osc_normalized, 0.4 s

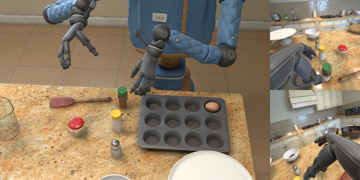R 491 -325 1205, 65 48 -60, 67 -73 15, 96, tips 17 -13 122, 29 106 124, 6 107 125, -18 107 121. L 464 -141 1054, 9 -53 -84, -99 -16 0, 70, tips 17 -3 123, 28 -90 124, 6 -90 125, -16 -90 121. Camera 1362 -27 2033, -66 -8 -75, -9 100 -3

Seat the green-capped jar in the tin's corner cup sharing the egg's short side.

[0.000, 0.000, 0.000, 0.000, 0.000, 0.000, -1.00, 0.000, 0.000, 0.000, 0.000, 0.000, 0.000, 0.000, 0.000, 0.000, 0.000, 0.000, 0.000, 0.022, -0.118, -0.197, 0.000, 0.000, 0.000, -0.14, 0.000, -0.047, 0.000, -0.007, 0.050, 0.000, 0.000, 0.048, 0.000, 0.003, 0.044, 0.000]
